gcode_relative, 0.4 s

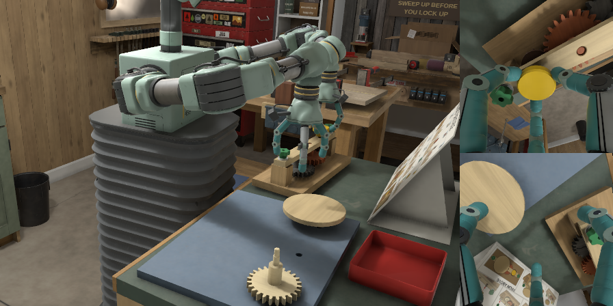R 476 -130 153, 1 -1 -100, -32 95 -1, 122, tips 0 -75 147, 57 33 147, -57 33 147. L 458 191 135, 1 0 -100, -20 -98 0, 44, tips 0 30 146, 26 -15 145, -27 -16 146. Base. Camera 732 -1208 565, -36 86 -35, 92 40 4

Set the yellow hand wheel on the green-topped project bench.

T1 G91 G1 X-36.7 Y44.7 Z-1.3 A0.2 B0.0 C0.0 S89.6
T1 M100 (thumb) 0.0 13.0 0.2
T1 M100 (index) -13.1 -7.6 -0.1
T1 M100 (middle) 12.5 -7.3 0.0
T2 G91 G1 X30.0 Y-25.0 Z21.6 A0.0 B0.0 C0.0 S29.7
